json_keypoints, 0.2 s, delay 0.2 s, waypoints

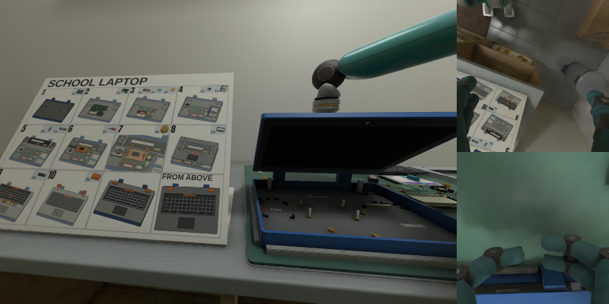R 517 -371 48, -1 -1 -100, -32 -95 1, 17, tips 0 -18 129, 12 17 131, -12 17 131. L 366 343 242, 0 0 -100, 1 100 0, 126, tips 0 75 145, 12 -74 147, -12 -74 147. Base. Camera 188 -24 164, 95 -25 -18, -25 -97 0
{"right": {"points": [518.2, -369.8, 168.0, 523.3, -353.5, 47.7, 511.3, -388.9, 48.2], "thumb": [0.0, -17.8, 129.4], "index": [11.5, 16.5, 130.6], "middle": [-11.5, 16.9, 130.9]}, "left": {"points": [365.6, 343.0, 361.5, 366.5, 415.9, 241.4, 365.7, 269.8, 241.6], "thumb": [0.0, 75.1, 145.5], "index": [11.5, -74.0, 146.6], "middle": [-11.5, -74.0, 146.6]}, "base": [0.0, 0.0, 0.000]}

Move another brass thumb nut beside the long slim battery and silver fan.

{"right": {"points": [543.2, -273.6, 168.0, 544.5, -255.9, 47.9, 540.8, -293.1, 48.1], "thumb": [0.0, -18.6, 129.5], "index": [11.5, 16.6, 130.5], "middle": [-11.5, 16.9, 131.0]}, "left": {"points": [364.8, 342.7, 361.7, 365.6, 415.5, 241.6, 364.8, 269.4, 241.9]}, "base": [0.0, -0.2, 0.000]}
